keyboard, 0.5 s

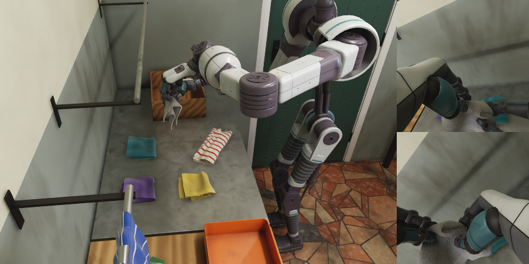R -141 841 1350, -31 24 -92, -94 8 34, 8, tips 23 38 154, 32 66 155, 6 67 155. L -137 774 1301, -26 96 13, 86 17 47, 0, tips 17 -45 153, 34 -60 154, 5 -65 155. Base. Camera 1913, 0 60 80, 100 1 0

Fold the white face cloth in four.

R> x8
